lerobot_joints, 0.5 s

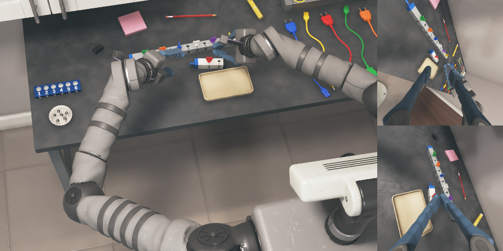R joints 67 12 -78 60 -134 50 -50, 760 37 117, 53 42 -74, 84 -17 51, 0. L joints 54 47 -52 89 -114 62 47, 682 194 210, 48 -58 -65, 37 -54 76, 50. Camera -281 392 1720, 44 -12 -89, -22 -98 2
{"right_j1.pos": 67.4, "right_j2.pos": 12.0, "right_j3.pos": -77.9, "right_j4.pos": 60.0, "right_j5.pos": -134.4, "right_j6.pos": 50.1, "right_j7.pos": -49.6, "right_grip.pos": 0, "left_j1.pos": 53.7, "left_j2.pos": 46.9, "left_j3.pos": -51.5, "left_j4.pos": 89.4, "left_j5.pos": -113.6, "left_j6.pos": 61.7, "left_j7.pos": 47.3, "left_grip.pos": 40}

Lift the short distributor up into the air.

{"right_j1.pos": 63.8, "right_j2.pos": 11.8, "right_j3.pos": -71.9, "right_j4.pos": 56.0, "right_j5.pos": -126.5, "right_j6.pos": 47.5, "right_j7.pos": -48.6, "right_grip.pos": 38, "left_j1.pos": 53.6, "left_j2.pos": 46.9, "left_j3.pos": -51.5, "left_j4.pos": 89.4, "left_j5.pos": -113.6, "left_j6.pos": 61.6, "left_j7.pos": 47.2, "left_grip.pos": 41}
